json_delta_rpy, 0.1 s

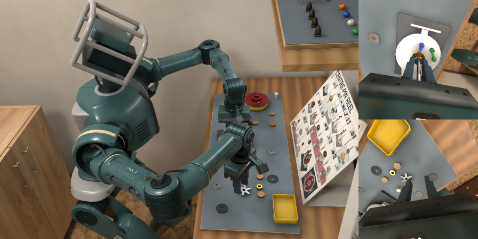R 445 -177 103, 0 0 -100, -51 -86 0, 33. L 420 96 79, -1 -1 -100, -100 1 1, 20. Base. Camera 453 -965 976, -17 78 -60, 99 13 -11

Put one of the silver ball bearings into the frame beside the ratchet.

{"left": {"position": {"x": 0.9, "y": -0.1, "z": -1.6}, "rotation": {"roll": 0.4, "pitch": 0.0, "yaw": 0.0}, "grip": 0.32}}
